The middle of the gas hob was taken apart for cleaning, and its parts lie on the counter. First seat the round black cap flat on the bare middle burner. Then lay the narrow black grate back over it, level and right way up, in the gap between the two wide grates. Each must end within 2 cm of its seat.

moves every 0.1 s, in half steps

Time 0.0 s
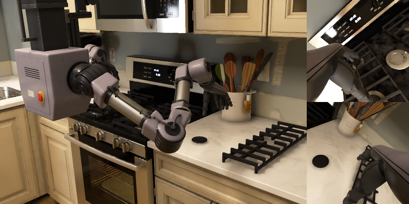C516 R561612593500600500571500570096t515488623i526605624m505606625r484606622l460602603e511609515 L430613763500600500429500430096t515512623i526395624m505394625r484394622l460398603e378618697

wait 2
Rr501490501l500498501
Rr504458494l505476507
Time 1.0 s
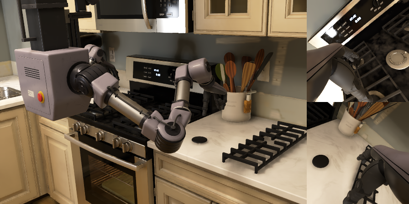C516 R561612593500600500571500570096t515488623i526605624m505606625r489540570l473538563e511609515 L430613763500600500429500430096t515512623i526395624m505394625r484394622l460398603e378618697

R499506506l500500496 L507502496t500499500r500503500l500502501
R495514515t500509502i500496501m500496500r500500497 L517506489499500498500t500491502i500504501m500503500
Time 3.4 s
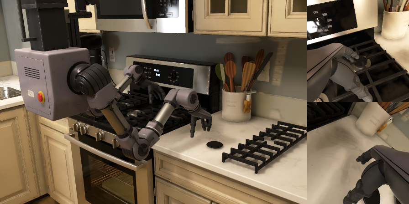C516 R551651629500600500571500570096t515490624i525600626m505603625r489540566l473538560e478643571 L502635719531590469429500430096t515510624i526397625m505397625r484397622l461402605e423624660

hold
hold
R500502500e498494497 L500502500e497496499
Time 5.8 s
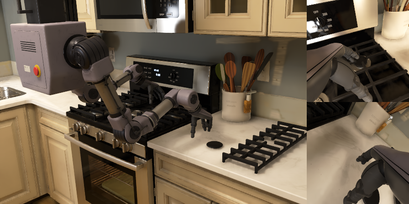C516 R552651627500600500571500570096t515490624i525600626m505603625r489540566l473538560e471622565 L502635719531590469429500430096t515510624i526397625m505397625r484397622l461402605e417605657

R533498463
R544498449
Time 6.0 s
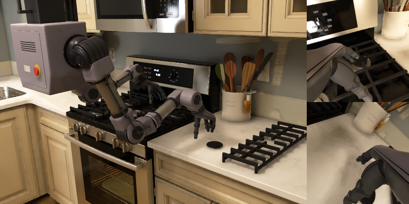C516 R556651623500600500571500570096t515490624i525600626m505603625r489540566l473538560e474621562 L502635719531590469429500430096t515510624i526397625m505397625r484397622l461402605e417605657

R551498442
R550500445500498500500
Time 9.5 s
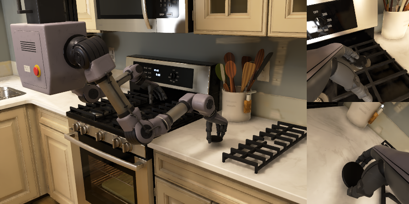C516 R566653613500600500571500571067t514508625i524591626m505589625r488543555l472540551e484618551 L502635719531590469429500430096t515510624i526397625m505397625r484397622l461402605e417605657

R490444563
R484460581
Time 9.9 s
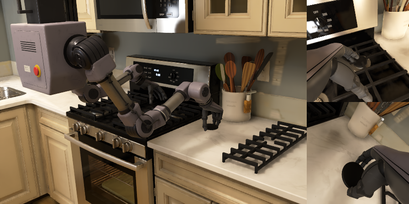C516 R563643629500600500571500571067t514507625i524590626m505588625r488543555l472540551e483617567 L502635719531590469429500430096t515510624i526397625m505397625r484397622l461402605e418605657

R482490596
R480488597
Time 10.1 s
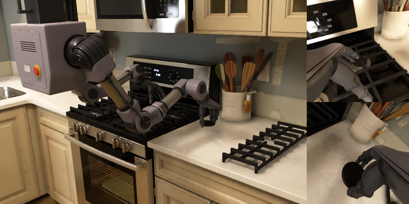C516 R561642639500600500571500571067t514507625i524590626m505588625r488543555l472540551e481615577 L502635719531590469429500430096t515510624i526397625m505397625r484397622l461402605e418605657

R482488592
R483490586 L500500500
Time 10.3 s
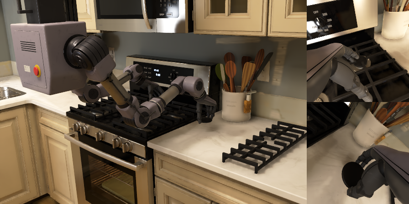C516 R560641646500600500571500571067t514507625i524590626m505588625r488543555l472540551e480612585 L502635719531590469429500430096t515510624i526397625m505397625r484397622l461402605e418605657

R486490575
R490492556
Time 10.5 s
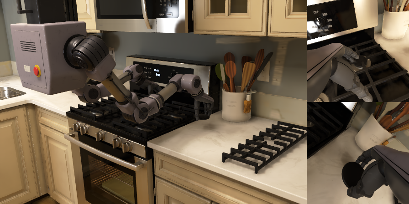C516 R558640655500600500571500571067t514508625i524590626m505588625r488543555l472540551e479609592 L502635719531590469429500430096t515510624i526397625m505397625r484397622l461402605e417605657

R493494535
R496498517
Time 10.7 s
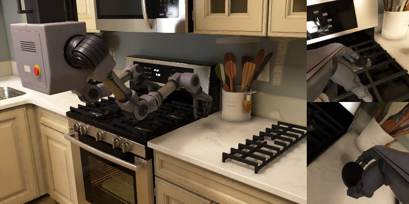C516 R557639661500600500571500571067t514508625i524590626m505588625r488543555l472540551e478607595 L502635719531590469429500430096t515510624i526397625m505397625r484397622l461402605e417605657

R497500507
hold
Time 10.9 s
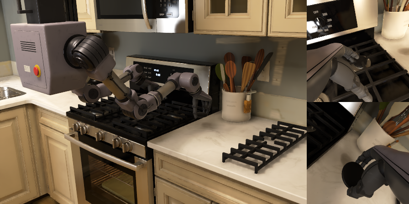C516 R557639661500600500571500571067t514508625i524590626m505588625r488543555l472540551e478607595 L502635719531590469429500430096t515510624i526397625m505397625r484397622l461402605e417605657

hold
hold
B500504500
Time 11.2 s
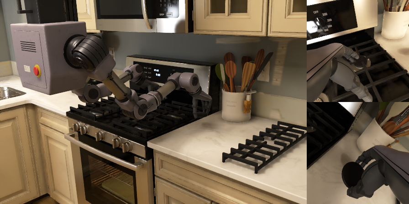C516 R557639661500600500571500571067t514508625i524590626m505588625r488543555l472540551e478607595 L502635719531590469429500430096t515510624i526397625m505397625r484397622l461402605e417605657

B500512500
B500521500
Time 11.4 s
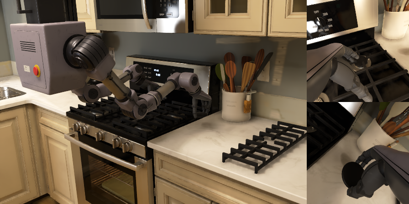C516 R556639662500600500571500571067t514508625i524590626m505588625r488543555l472540551e477607597 L501635720531590469429500430096t515510624i526397625m505397625r484397622l461402605e416605658

B499530500
B499539500
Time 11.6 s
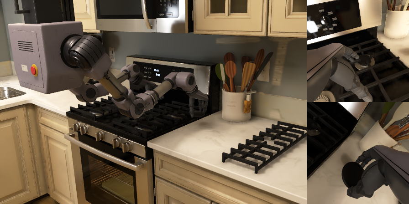C516 R551639667500600500571500571067t514508625i524590626m505588625r488543555l472540551e472607601 L497635724531590469429500430096t515510624i526397625m505397625r484397622l461402605e412605662

B499546499
B500553499
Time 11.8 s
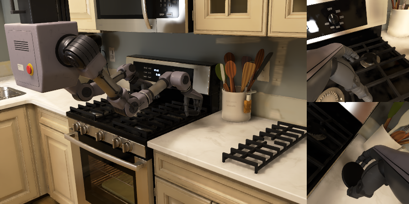C516 R545639673500600500571500571067t514508625i524590626m505588625r488543555l472540551e466607607 L491635730531590469429500430096t515510624i526397625m505397625r484397622l461402605e406605669

B499559499
B499563500
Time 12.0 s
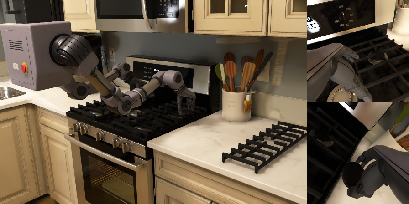C516 R536639681500600500571500571067t514508625i524590626m505588625r488543555l472540551e457607616 L482635739531590469429500430096t515510624i526397625m505397625r484397622l461402605e397605677

B499567500
B499571499
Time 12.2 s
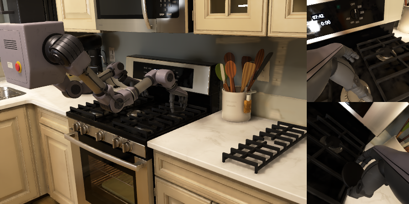C516 R529639688500600500571500571067t514508625i524590626m505588625r488543555l472540551e447607625 L475635746531590469429500430096t515510624i526397625m505397625r484397622l461402605e387605687

B499572499
B499573499
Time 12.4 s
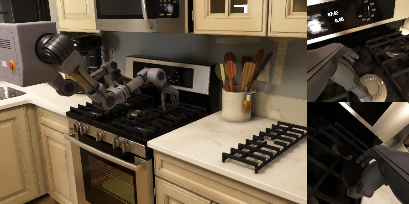C516 R516639701500600500571500571067t514508625i524590626m505588625r488543555l472540551e437607636 L462635759531590469429500430096t515510624i526397625m505397625r484397622l461402605e377605697

Rt503521498i499491500 B499574500
B499573500
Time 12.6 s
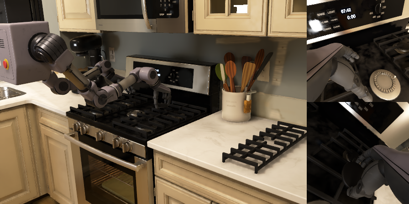C516 R505639712500600500571500571067t515507625i524590626m505588625r488543555l472540551e426607646 L451635770531590469429500430096t515510624i526397625m505397625r484397622l461402605e366605708

B499570500
B499567499
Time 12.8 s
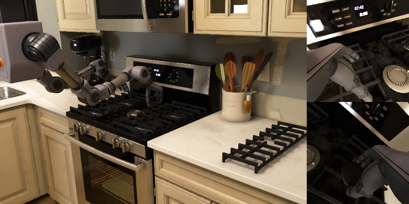C516 R494639722500600500571500571067t516508625i524591626m505588625r488543555l472540551e415607657 L440635780531590469429500430096t515510624i526397625m505397625r484397622l461402605e355605718

B499562499
B499556499
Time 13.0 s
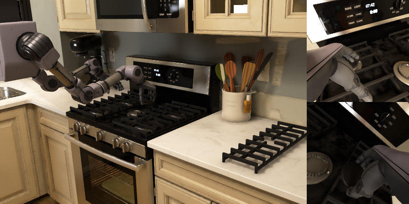C516 R485639732500600500571500570067t516508625i524591626m505588625r488543555l472540551e406607666 L431635789530590469429500430096t515510624i526397625m505397625r484397622l461402605e346605728

B499550499
B499542500
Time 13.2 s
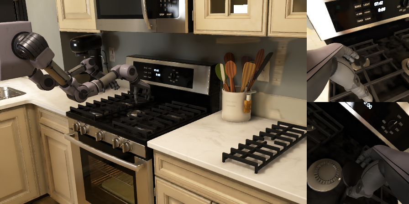C516 R477639739500600500571500570067t516508625i524591626m505588625r488543555l472540551e398607673 L423635797530590469428500430096t515510624i526397625m505397625r484397622l461402605e338605735

Rt500520498i500490500 B500535500
B500526500
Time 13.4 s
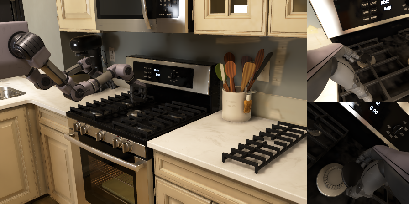C516 R472639745500600500571500570067t516507625i524590626m505588625r488543555l472540551e393607679 L418635802530590469428500430096t515510624i526397625m505397625r484397622l461402605e333605741

B500517500
B500509500
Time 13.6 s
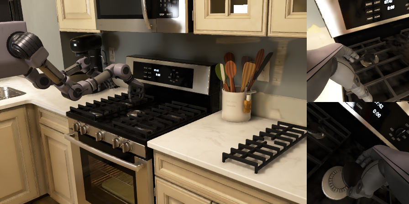C516 R469639747500600500571500570067t515507625i524590626m505588625r488543555l472540551e390607682 L415635805530590469428500430096t515510624i526397625m505397625r484397622l461402605e330605744

hold
hold
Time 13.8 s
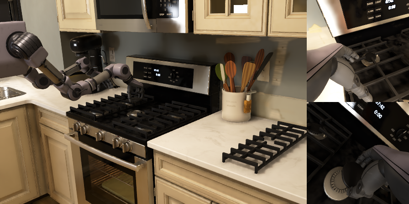C516 R468639748500600500571500570067t515507625i524590626m505588625r488543555l472540551e389607682 L414635806530590469428500430096t515510624i526397625m505397625r484397622l461402605e330605744

hold
hold
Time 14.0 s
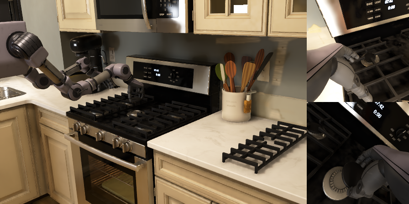C516 R469639747500600500571500570067t515507625i524590626m505588625r488543555l472540551e390607682 L415635805530590468428500430096t515510624i526397625m505397625r484397622l461402605e330605744

R497512502
R497526502
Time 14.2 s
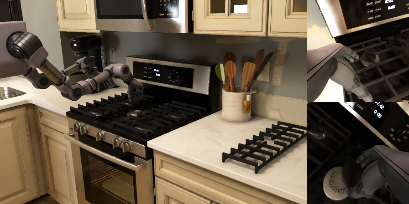C516 R469640748500600500571500570067t515507625i524590626m505588625r488543555l472540551e389607682 L415635805530590469428500430096t515510624i526397625m505397625r484397622l461402605e330605744

R493546504
R493558507
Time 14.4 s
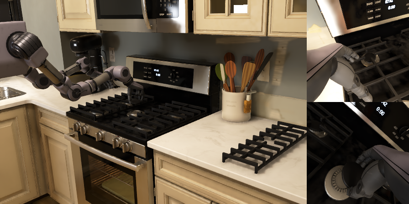C516 R468644748500600500571500570067t515507625i524590626m505588625r488543555l472540551e389607682 L415635805530590469428500430096t515510624i526397625m505397625r484397622l461402605e330605744

R493560504
R497552502
